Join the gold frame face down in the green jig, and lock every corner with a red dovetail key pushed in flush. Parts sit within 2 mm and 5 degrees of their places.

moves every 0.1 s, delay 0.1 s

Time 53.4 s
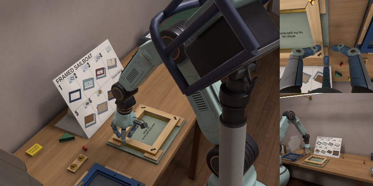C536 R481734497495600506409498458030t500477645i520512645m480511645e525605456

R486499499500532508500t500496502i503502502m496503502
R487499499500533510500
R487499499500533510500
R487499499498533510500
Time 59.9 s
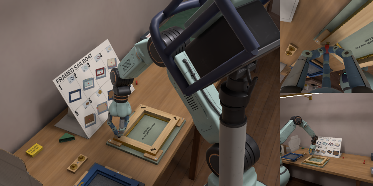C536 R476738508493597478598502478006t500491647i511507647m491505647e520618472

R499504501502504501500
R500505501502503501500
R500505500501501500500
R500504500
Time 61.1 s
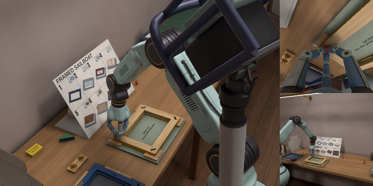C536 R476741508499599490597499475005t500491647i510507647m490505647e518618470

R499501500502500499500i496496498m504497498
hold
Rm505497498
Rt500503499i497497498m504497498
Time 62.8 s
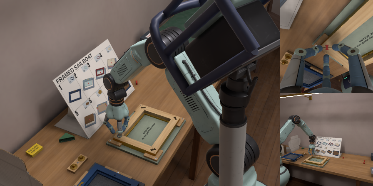C536 R475738511500600496597498475027t500480646i521512647m483510647e518616468

R497502513505500501500
R498506508i498499500
R499509503
R500510501
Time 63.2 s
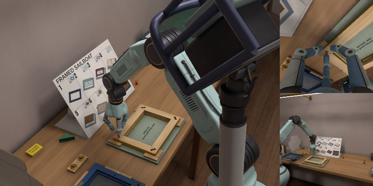C536 R474739515500600500597500475024t500480646i518510647m483510647e518617469

R500509500
hold
hold
hold
hold
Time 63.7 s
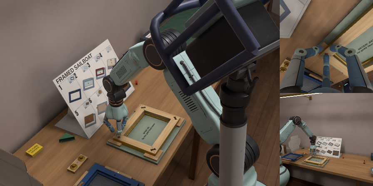C536 R474742515500600500597500475023t500480646i517510646m483510646e517619470

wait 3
Rm499501501
Ri500501501
hold
hold
R500496499t500494500i507505500m492505500
R498488500501501501500i508505500m491506500
R490478504504503505500i506503500m494504500
R481473507508505510500i502501500m499501500
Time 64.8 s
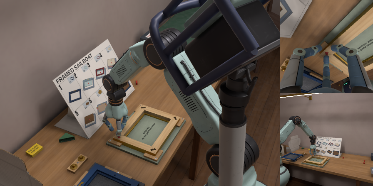C536 R474739515499600501597501475034t500476646i521513647m478513647e517617469

R473480510512507515500m501499500
R469489512514507517500
R475498510509505511500
R484503506503503505500
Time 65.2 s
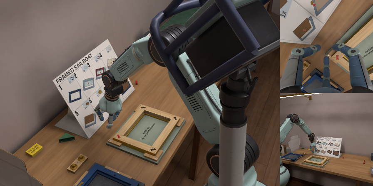C536 R462731519481597518592524468038t500474646i524514647m477514647e520612463

R492503503501501502500
hold
R500500500
hold
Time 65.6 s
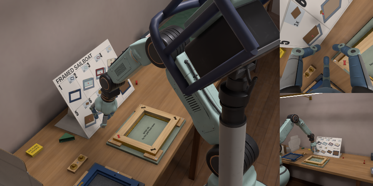C536 R458732521477595521590529466037t500474646i524514647m477514647e518613464

hold
B500498500
B500495500
B500492500
B500489500
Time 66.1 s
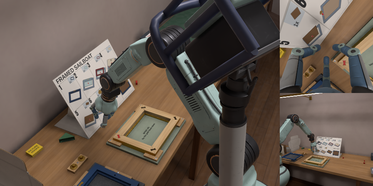C536 R458732522477595521590529466037t500474646i524514647m477514647e519613465

B500486500
B500483501
B500480501
B500477500
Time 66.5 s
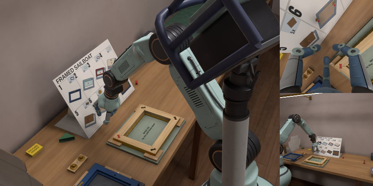C536 R461732527477595521590529467037t500474646i524514647m477514647e522613470

B500475500
B500472500
B500470501
B500467501
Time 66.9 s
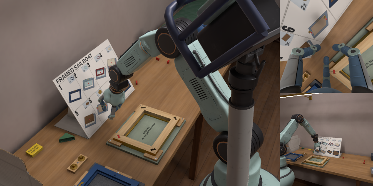C536 R466732536477595521590529467037t500474646i524514647m477514647e527613479

B500466501
B500464500
B500463500
B500463501
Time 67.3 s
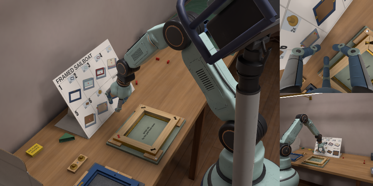C536 R473732549477595521590529467037t500474646i524514647m477514647e534613492

B500461501
B500460501
B500461500
B500461501
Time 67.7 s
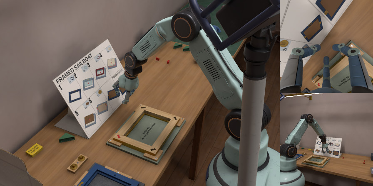C536 R481732564477595521590529467037t500474646i524514647m477514647e541613507

B500461501
B500461501
B500462500
B500464500
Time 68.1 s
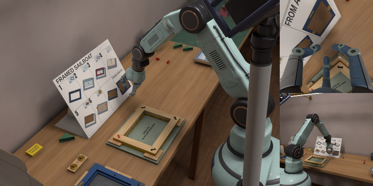C536 R488732578477595521590529467037t500474646i524514647m477514647e549613522

B500465501
B500466501
B500468500
B500470500
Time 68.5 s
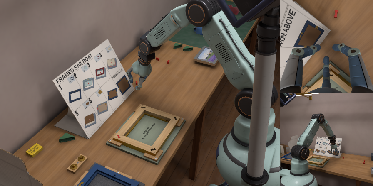C536 R495732592477595521590529467037t500474646i524514647m477514647e556613535

B500473501
B500476501
B500478500
B500481500
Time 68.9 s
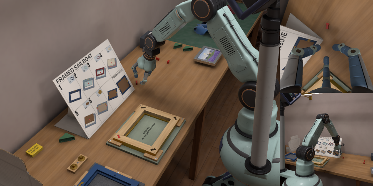C536 R501732603476595521590529467037t500474646i524514647m477514647e562613546

B500484500
B500487500
B500490500
B500493500
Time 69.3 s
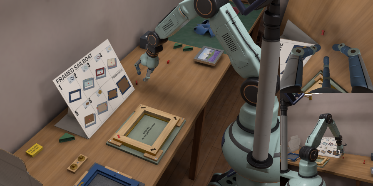C536 R504732609477595521590529467037t500474646i524514647m477514647e566613552

hold
hold
hold
R494498503
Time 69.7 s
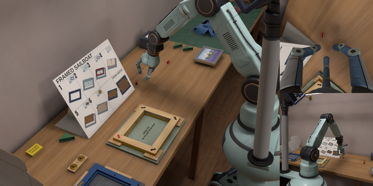C536 R505732611477595521590529467037t500474646i524514647m477514647e566613554

R489497508498501499500
R485499512493502497500
R482502513487503494500
R482506512483503492500
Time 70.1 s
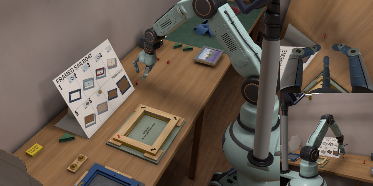C536 R501731613479596517590526465037t500474646i524514647m477514647e564617556

R484508511482503491500
R488509510483502491500
R490510508485502492500
R492512506487502493500
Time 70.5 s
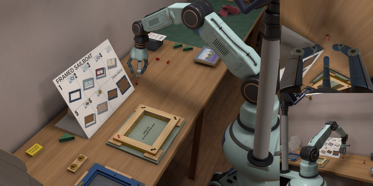C536 R495734618492599492590504457037t500474646i524514647m477513647e556635568

R493514505489502494500
R496515503493502496500
R498513502
R499507501
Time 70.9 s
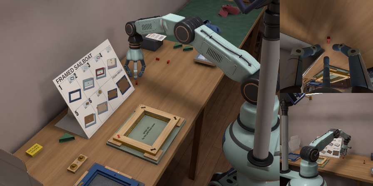C536 R492740619501597476589488455037t500474646i524514647m477513647e551654575

R500502500500500500500
hold
hold
R502503501t500504500i496497500m504498500
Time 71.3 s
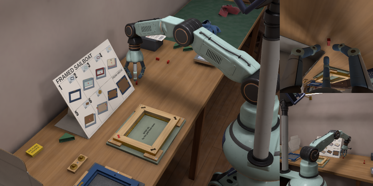C536 R492742619501597476588488455037t500474646i524514647m477513647e550656576

R504507501
R504513501500499500500t500504500i496497500m504497500
R503516501t500504501i495497500m504497500
R502514500t500504501i495497500m504497500
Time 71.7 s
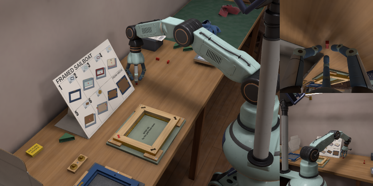C536 R494746620501597476589488456029t500478646i520511647m481511647e551657576

R501509500t500504500i495497500m505498500
R500505500t500506500i495497500m505498500
Rt500506500i495497500m505498500
Rt500505500i495497500m505497500
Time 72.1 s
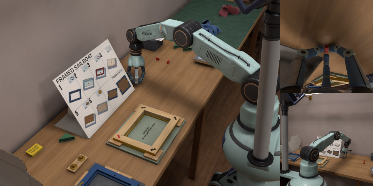C536 R494749620501597476589488456016t500484647i514508647m486509647e550659577

Rt500506500i495497500m505497500
Rt500506500i495497500m505497500
Rt500501500i499499500m505497500
Rt500503498i495497497m504497498
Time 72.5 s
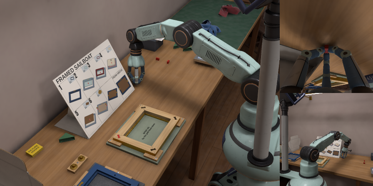C536 R494749620501597476589488456007t500489648i510506648m490506648e550659577

Rt500505496i492495495m506496495
R501500500t500506497m505497496
R503498498i494496497
R507496495t500504498i496497497m503498498
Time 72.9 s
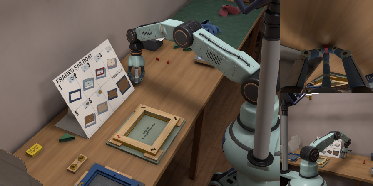C536 R494749620501597476589488456005t500489647i509505647m491505646e550658577

R515491490
R522485485500498501500
R523476479502491504500
R520471473505483506500
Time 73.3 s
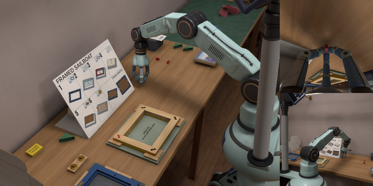C536 R501744614500597476590490458006t500489646i510506647m491505646e553647574

R514474470509477508500i495496497m504498498
R509481470513475510500i494496497
R506486469516473511500i495496497
R505489469516473510500i496496498
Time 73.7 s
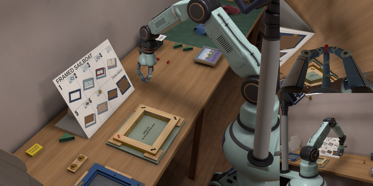C536 R506734602492599492599507491005t500489646i509506646m491506646e561623561

R503491468517472509500
R502493468517471507500
R501495468516471504500
R500496467514471500500
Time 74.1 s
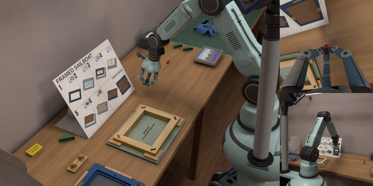C536 R507731589479597511592516537006t500489646i510505647m491506646e568609547

R498498468510472491500
R496499469506474482500
R495500472504476476500
R495501473502478474500
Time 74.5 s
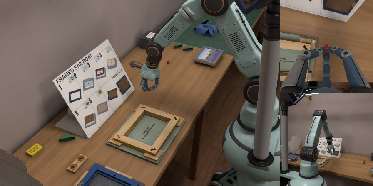C536 R507730575490598517569495572006t500489646i510505647m491506646e568605539

R496503471501479473500
R495506470500479474500
R495512470499480478500
R496518473498484485500
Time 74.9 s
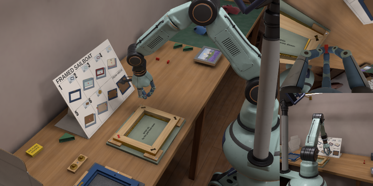C536 R506731563522595520536473589006t500489646i510505647m491506646e556613534

R498516484498491493500
R500512494
R500506499
R500502501500500500500
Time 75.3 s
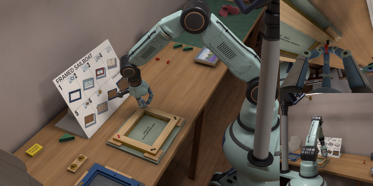C536 R505737557529593522522471593006t500489646i510505647m491506646e548619531

Ri495496497m503498499
R500500500
hold
R499501501500501501500
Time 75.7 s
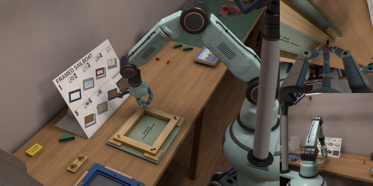C536 R505738557529593522522471593006t500489646i510505647m491506647e548619531

R498503503500501503500
R498504504500501504500
R498503504
R499504502500500502500
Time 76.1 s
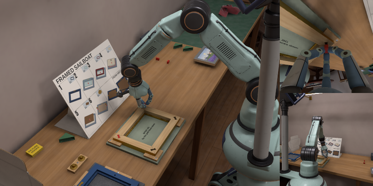C536 R504739558526594521524472593006t500489646i510505647m491506647e548619532

R499505501
hold
R500502500
R499502498
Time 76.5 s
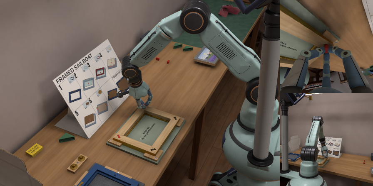C536 R504740559525595521525473593006t500489646i510505647m491506647e548620532

R498502496
R499501498496500502500
R500501502492500503500
R501502504490500504500
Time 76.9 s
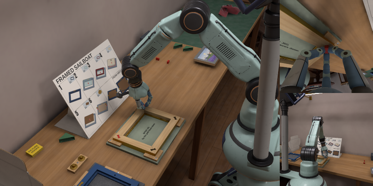C536 R503741558523596518525477594005t500490646i509506647m491506647e548620533

R501502503491500503500
R501501502495500502500m504497498
Ri494495497m504497497
R500501501
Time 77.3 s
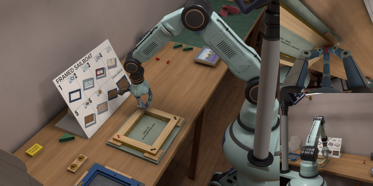C536 R504741559519598508525487596005t500490646i509506647m491506647e550619536

hold
Rt500503499i496496498m503498499
Rt500501500i499499499m501499500
Rt500499500i501501500m499501500
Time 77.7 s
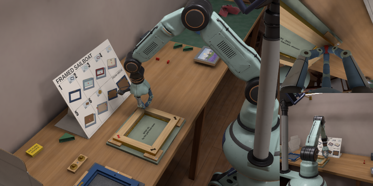C536 R504741559519598508526487596005t500489646i509505647m491506646e550619536

Rt500497500i503502500m497502500
Rt500494500i505502500m496503500
Rt500490500i508504500m493504500
R500501500t500489501i509505500
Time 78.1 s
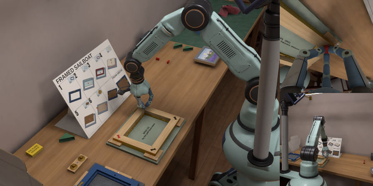C536 R504741559519598508526487596011t500487646i512507646m488508646e550619536

Rt500490501i508504500m496502500
R500500500t500492501i506503500
R500495500t500493502
R500489501t500498501i499500500m502498499
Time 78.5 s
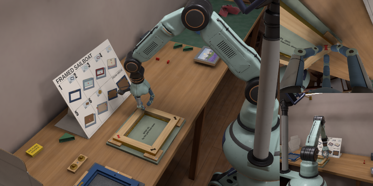C536 R504740559519598508526487596029t500476646i521512646m483510647e551618536

R500488504t500505499i494497498m506496497
R500492508i493496498
R499497511t500501500i500500501m499500500
R499502511t500502500i498499500m501499500
